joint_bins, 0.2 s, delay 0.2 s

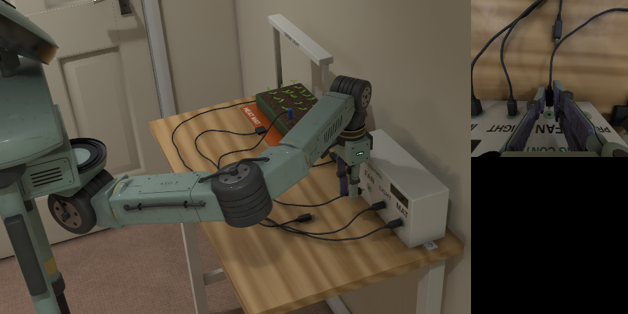R joints 47 102 -87 82 -79 95 -145, 804 -54 883, 0 0 -100, -1 100 0, 13. Torso joints 596. Camera 208 -1187 1811, 24 81 -54, 94 -34 -9

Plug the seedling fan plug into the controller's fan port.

126 128 127 124 127 128 126 0 128
